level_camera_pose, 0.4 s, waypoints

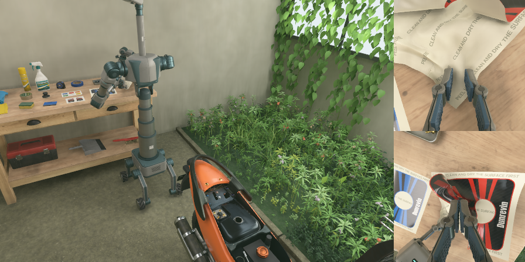R -713 877 2580, -23 97 9, 63 8 77, 0. L -667 993 2481, 9 62 78, 99 0 -12, 21. Base. Camera 1332, 2 51 86, 100 -4 0
R322719895477597509563508577000 L333748870509562578599500488021 B500500500

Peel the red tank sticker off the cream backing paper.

R323706905469595506563515577000 L333751870509564576599500488020
